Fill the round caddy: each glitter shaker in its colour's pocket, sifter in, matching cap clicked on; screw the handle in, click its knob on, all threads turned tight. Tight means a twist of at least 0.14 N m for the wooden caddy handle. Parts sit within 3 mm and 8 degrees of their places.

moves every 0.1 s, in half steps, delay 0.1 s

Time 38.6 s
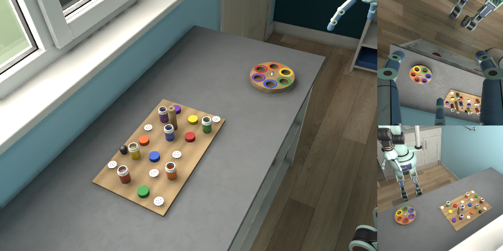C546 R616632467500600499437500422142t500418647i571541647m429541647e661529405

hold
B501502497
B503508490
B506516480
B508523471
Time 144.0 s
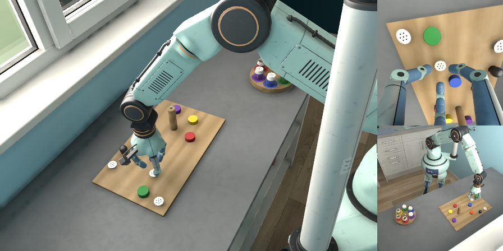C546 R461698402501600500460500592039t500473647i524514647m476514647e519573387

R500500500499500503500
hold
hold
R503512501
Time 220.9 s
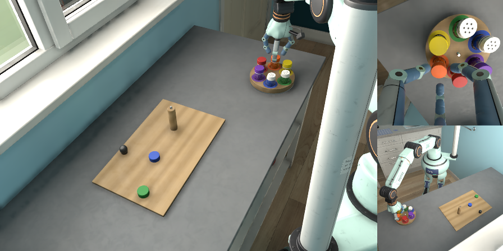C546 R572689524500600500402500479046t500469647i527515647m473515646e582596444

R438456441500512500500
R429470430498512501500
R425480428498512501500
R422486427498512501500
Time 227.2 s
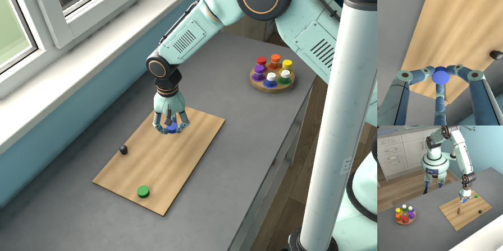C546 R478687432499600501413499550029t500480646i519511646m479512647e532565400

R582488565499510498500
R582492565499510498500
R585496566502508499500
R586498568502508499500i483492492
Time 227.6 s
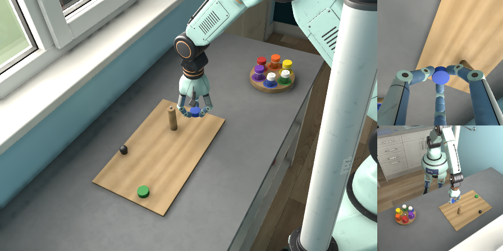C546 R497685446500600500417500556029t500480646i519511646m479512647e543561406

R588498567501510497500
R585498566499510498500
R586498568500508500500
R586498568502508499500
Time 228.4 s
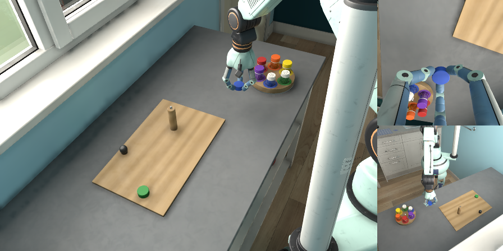C546 R534684475499600500425499566029t500480646i519511646m479512647e562560419

R585504566499510498500
R585506566499510498500
R580508562502508499500
R572510555502508499500
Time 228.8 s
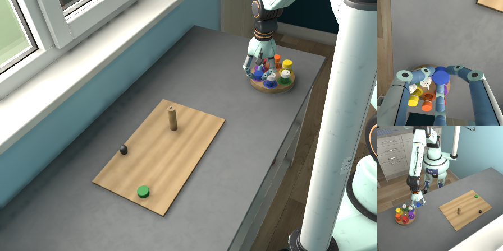C546 R553685489500600500430500571029t500480646i519511646m479512647e571564426

R556510544502506499500
R536514530502504499500
R521514516
R509508507
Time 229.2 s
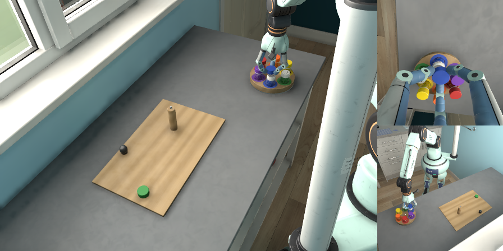C546 R564688498500600500433500574029t500480646i519511646m479512647e577569431

hold
hold
hold
R501502497
R501508497
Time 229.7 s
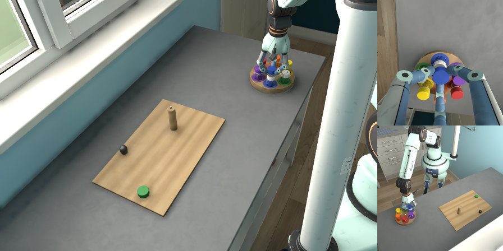C546 R564689498500600500433500574029t500480646i519511646m479512647e578570432

R501510497
R500512496499500498500
R501510497
R500510500
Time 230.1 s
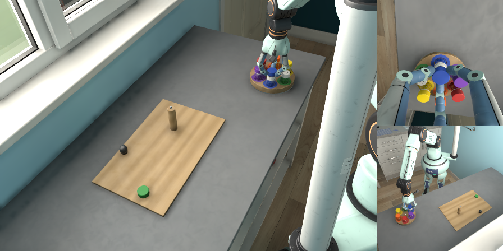C546 R565691497501600500433500574029t500480646i519511646m479512647e577571432

R500510500
R500510500
R500510500
R500512500i483493492m518489490
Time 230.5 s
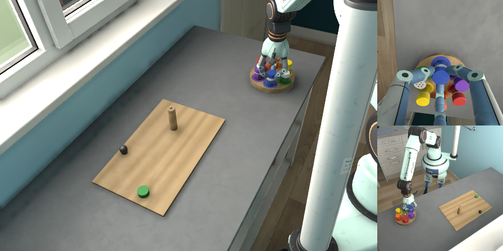C546 R565693497501600500433501574029t500480646i519511646m479512647e577572433

R500512500
R500510500
R500512500
R500516500
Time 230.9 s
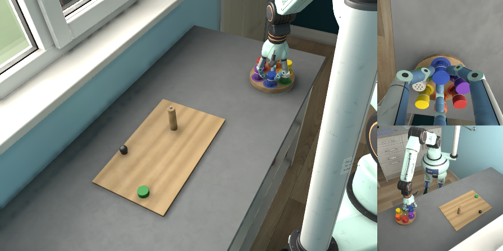C546 R565694497501600500433500574028t500480646i519512646m479512646e577574434

R500520500
R500500500
Rt500513494i484490492m518490492
hold
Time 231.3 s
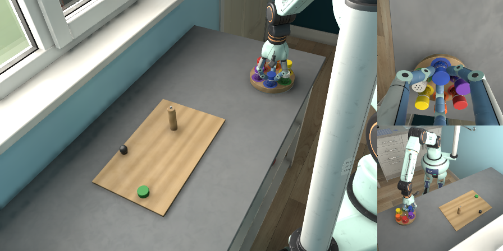C546 R565694497501600500433500574029t500480646i519512646m478512646e577574434

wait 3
Rt500510495i486492493m515491493
Rt500504498i495497498m506497498
Rt500499500i501500500m499500500
Rt500497500i503502500m497502500
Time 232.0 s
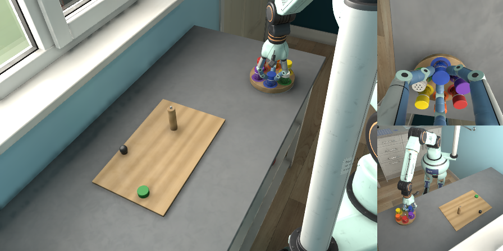C546 R565695497501600500433500574030t500479646i519512646m478512646e577574434

Rt500495500i504502500m496502500
Rt500490500i507504500m494504500
Ri505503500
Rt500495500m499501500
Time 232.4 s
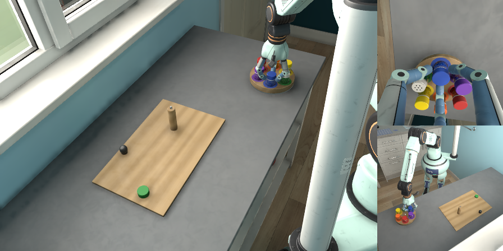C546 R565695497501600500433500574042t500472646i524514646m473515646e577574434

R500498500
R499486498
R497472495
R481464479500496500500i500500501
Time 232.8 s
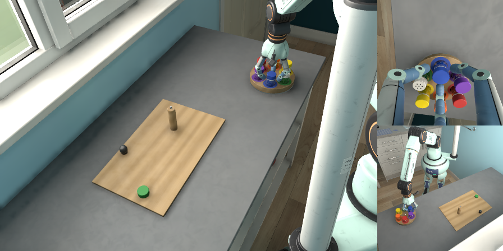C546 R564693497501600500433500574046t500469646i527516646m473515646e577573433

R460466459500490500500
R441476442500484500500
R430484432500482500500
R426492425500482500500
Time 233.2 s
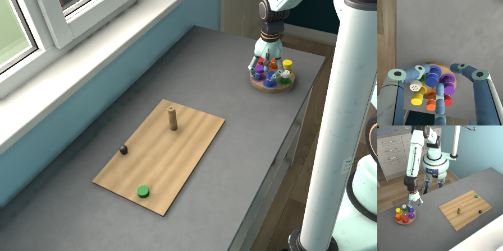C546 R555687487501600501427500568046t500469646i527516647m473515646e574565427

R428498424498482501500
R426500425498482501500
R426502425500482500500
R425504424500480500500
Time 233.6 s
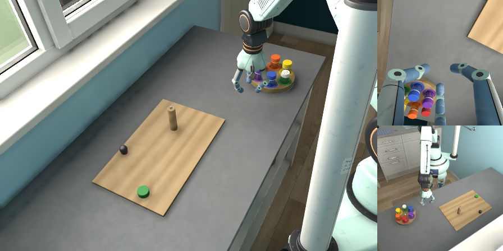C546 R536686469501600501417500556046t500469646i527516647m473515646e563558418

R424504426498480501500
R424504426498482501500
R425506424498482501500
R425508424498482501500
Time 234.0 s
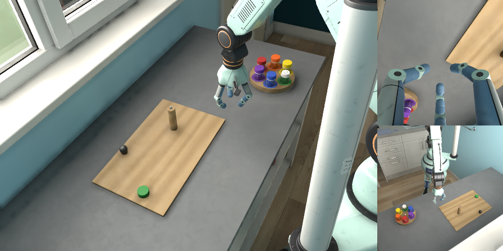C546 R520687452501600501410500543046t500469646i527516647m473515646e555556411

R426506425498482501500
R425506424498482501500
R428506424498482501500
R426506425498482501500
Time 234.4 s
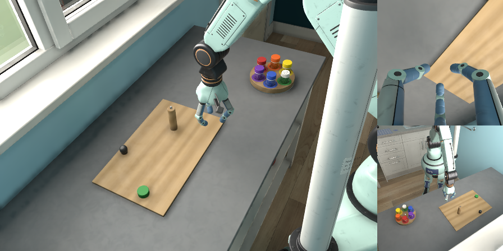C546 R506688438501600501405500532046t500469646i527516647m473515646e548556406

R426506425500482500500
R426506425500480500500
R426506425498480501500
R426508425498482501500
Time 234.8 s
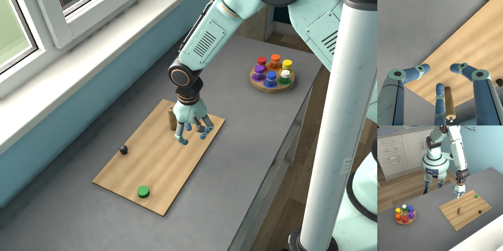C546 R487690419501600501401501516046t500469646i527516647m473515646e536559396

R427508422499482503500
R425508424499482503500
R426510425498482501500
R426512425498482501500
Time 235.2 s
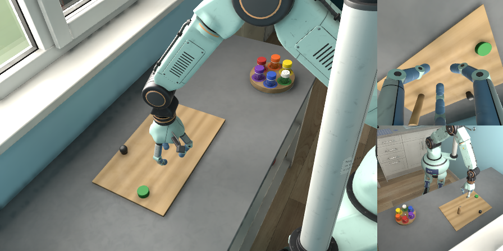C546 R473691405500600501400500504046t500469646i527516647m473515646e529562390

R429514426500482500500
R435516434500482500500
R447516445499486503500
R463516461499490503500
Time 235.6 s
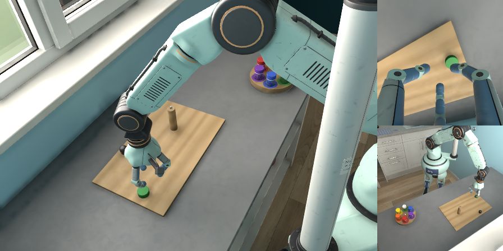C546 R458695390501600501400501491046t500469646i527516647m473515646e519569381

R478516478498494501500
R489512490
hold
hold
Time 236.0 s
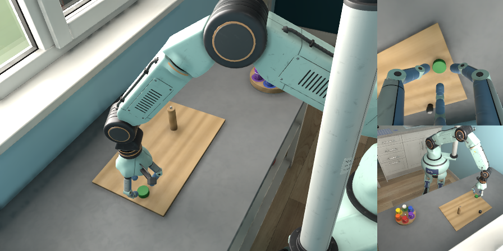C546 R454697386500600500401500487046t500469646i527516647m473515646e516574378

hold
R501512502
R504524502500498500500
R502532503
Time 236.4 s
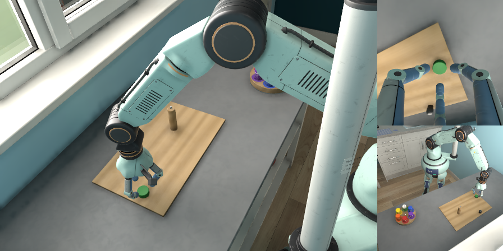C546 R454699386500600500401500487046t500469646i527516647m473515646e515574378

R501536502
R500532500
R500520500
hold
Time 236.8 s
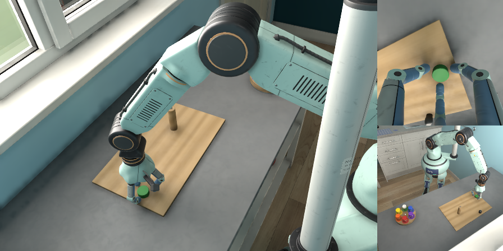C546 R455706386500600500401500486046t500469646i527516647m473515646e513579379

R500502500
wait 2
Rt500504501i495497500m504498501
hold
Rt500504500i495497500m504498500
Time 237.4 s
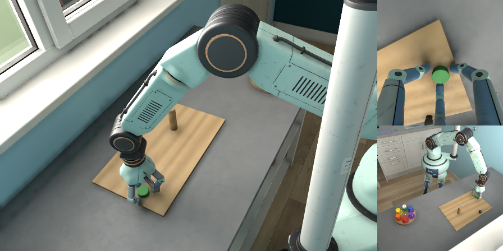C546 R455707386500600500401500486043t500471647i525515647m474515647e513579379

Rt500506500i495497500m505497500
Rt500506500i495497500m505497500
Ri495497500m505497500
Rt500502499i496498498m504498498
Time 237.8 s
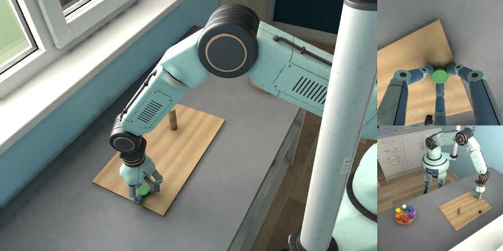C546 R454706386500600500401500486032t500476647i520512647m479512647e513579379

Rt500507497i490494495m510494495
Rt500513494i484490491m517490491
Rt500515493i482490490m518490490
R500492500
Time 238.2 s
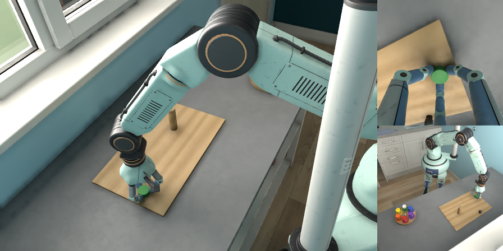C546 R455707386500600500401500486029t500477646i519511646m480511646e513579379

R501480502
R515472514t500513494
R539474535
R558476556
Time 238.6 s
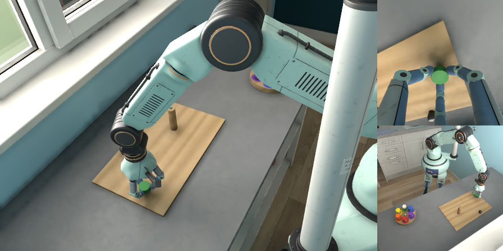C546 R457702388500600500401500486029t500478646i519511646m480512646e515576380

R570480568
R577484571502498499500
R577488571
R578488573
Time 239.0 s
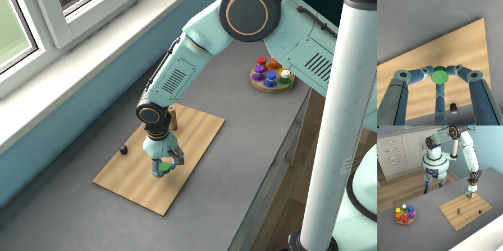C546 R472698402499600500401500485029t500478646i519511646m480512646e523568387

R578488573499498498500
R577488571
R576488574502498499500
R577490571
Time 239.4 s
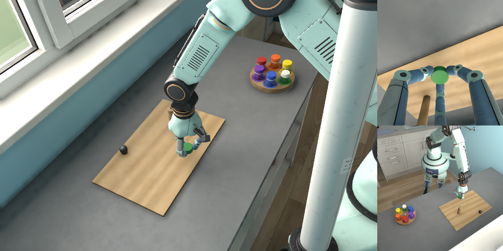C546 R489696418499600500401499484029t500478646i519511646m480512646e533562396

R578490573
R578490573
R577490571501498497500
R577490571
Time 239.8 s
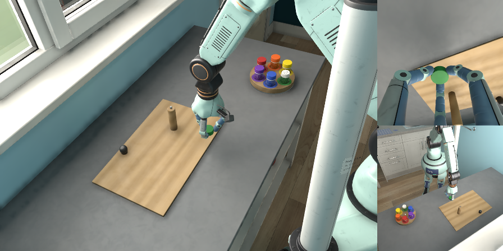C546 R506693434499600500401499484029t500478646i519511646m480512646e544558404

R577490571
R577490571500498500500
R578488573
R577488571
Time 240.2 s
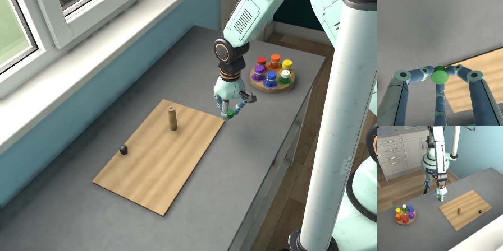C546 R523691450499600500402499482029t500478646i519511646m480512646e554557411

R576490569
R577490571502498499500i482492491m517489491
R577492571
R575492572501498497500
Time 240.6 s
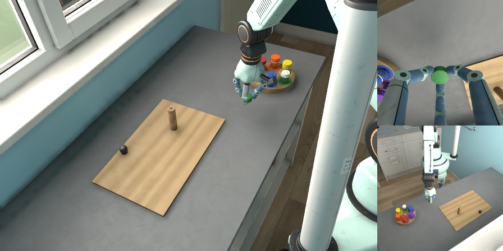C546 R542689467499600500402499481029t500478646i518511646m480511646e566557419

R578490573
R578492573
R576494569
R576494569502498499500
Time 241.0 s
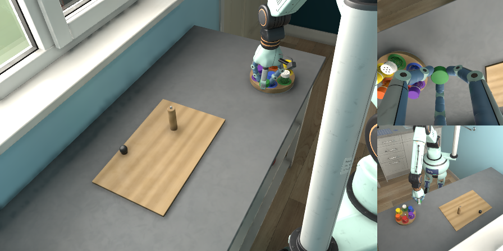C546 R559687483500600500402499480029t500478646i518511646m480511646e575561425

R578496570
R571500565
R561504557
R547506544
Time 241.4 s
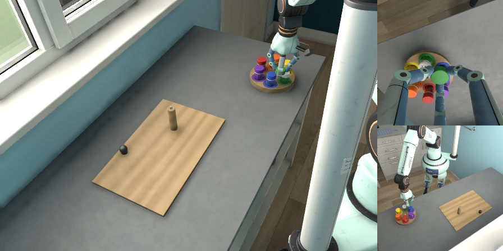C546 R572687495499600500402499479029t500478646i518511646m480511646e581566430

R531510528502498499500
R515510514
R506506506i483490491m518490491
hold
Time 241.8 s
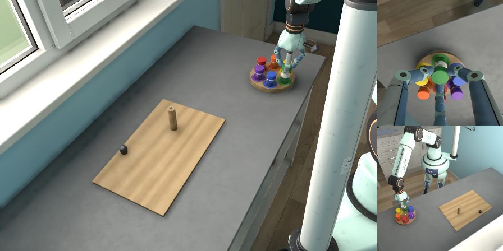C546 R578688501500600500402500478029t500478646i518511646m480511646e585570433

hold
hold
R500502500
R499506498
R499510498
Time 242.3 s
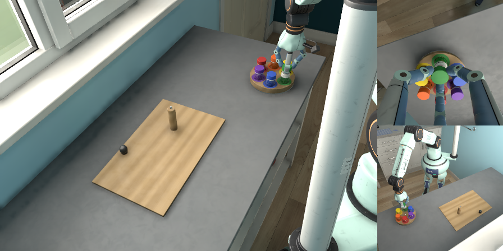C546 R578689501500600501402500478029t500478646i518511646m480511646e585571434

R497512499
R497510499
R499510498
R500510500
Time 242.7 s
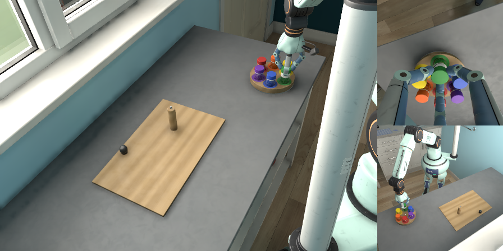C546 R578691501500600501402500478029t500478646i518511646m480511646e584572434

R500512500
R500512500
R500510500
R500510500
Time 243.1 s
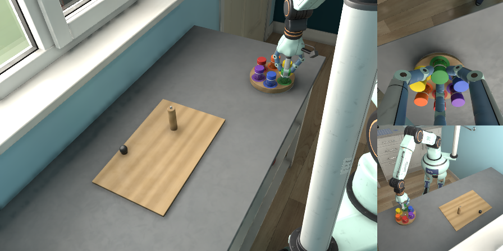C546 R578693500500600500402500478029t500478646i518511646m480511646e584573435

R500510500
R500512500
R500516500
R500520500
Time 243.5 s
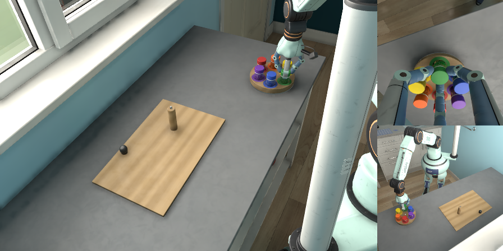C546 R578695501500600501402500478028t500478646i518511646m480511646e584574435

R501500502
R500500500
hold
hold
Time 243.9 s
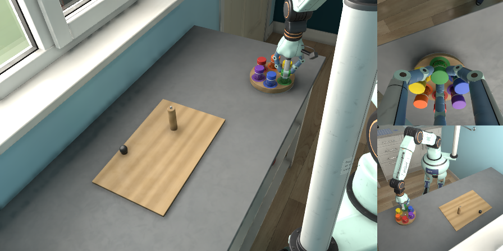C546 R578695501500600501402500478029t500478646i518511646m480511646e584574435

hold
hold
R500500500
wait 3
Ri484491492m517491492
Rt500506498i492495497m509495497
Rt500499500i500500501m500500501
Rt500498500i502501500m498501500
Rt500496500i503502500m496502500
Rt500496500i504502499
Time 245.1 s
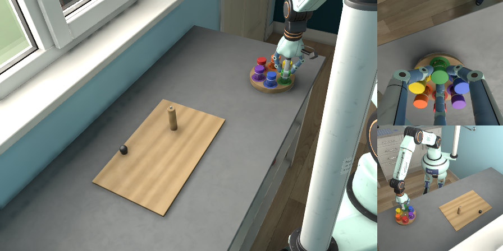C546 R578694501500600501402500478033t500475646i520511646m478512647e584574435

hold
Ri504502500m498501500
Rm499501500
R500490500t500499501i502502501m499501500
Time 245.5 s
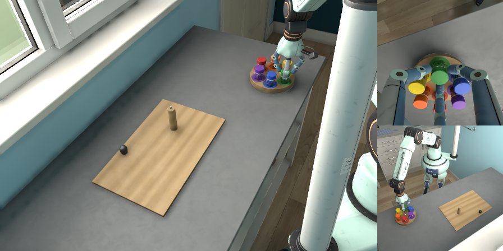C546 R578695501500600501402500478040t500472646i523513646m475514647e584574435

R499476498
R480464489500494500500t500499500
R453460475500484500500i501500500
R429464465500476500500
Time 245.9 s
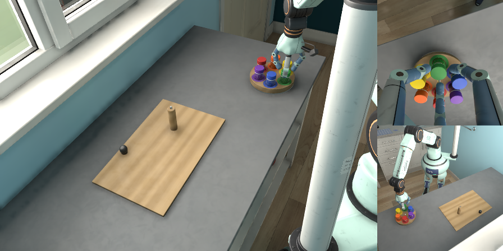C546 R576690500500600501403500477043t500471647i525515647m474514647e584571433

R413472458500472500500
R404480455498470501500
R404486455498470501500
R403488453500468500500
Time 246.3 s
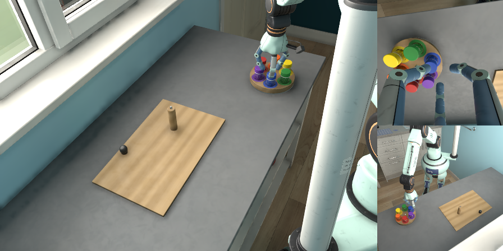C546 R556683490499600501411500455043t500470646i526515647m474515647e573563426

R404490452500470500500
R402490451498470501500
R403494453498470501500
R400494452500468500500
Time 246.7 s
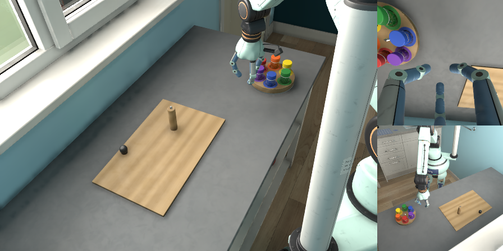C546 R537681481500600501421500438043t500470646i526515647m474515647e565561421

R402494451500468500500
R404494452498470501500
R405496454498472501500
R403494453500470500500
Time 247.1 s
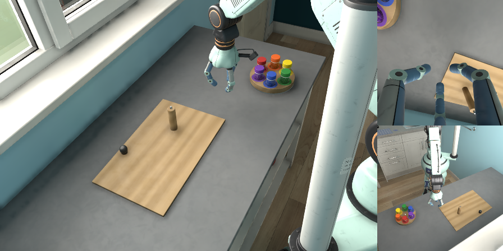C546 R513680469500600500440500420043t500470646i526515647m474515647e553562415

R403494453500470500500
R403494453498470501500
R404494455498470501500
R409494456500472500500
